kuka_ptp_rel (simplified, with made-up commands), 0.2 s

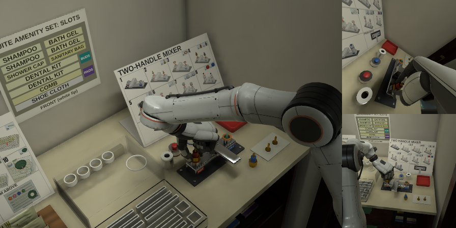R joints -16 26 91 -64 98 94, 615 24 83, -1 0 -100, -12 -99 0, 9, tips 21 44 176, 22 85 178, 10 63 93, -14 58 83, -30 58 75. Torso joints 408. Base. Camera -11 595 964, 61 -47 -64, -64 -76 -6

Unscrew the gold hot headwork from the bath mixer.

PTP_REL {A1 0.03, A2 -7.34, A3 10.59, A4 0.56, A5 -18.45, A6 -6.37}
GRIP(0.0)
SET_middle({middle_x 0.0, middle_y 0.1, middle_z -1.3})
SET_ring({ring_x -0.4, ring_y 1.0, ring_z -1.0})
SET_little({little_x -0.2, little_y 0.4, little_z -1.1})
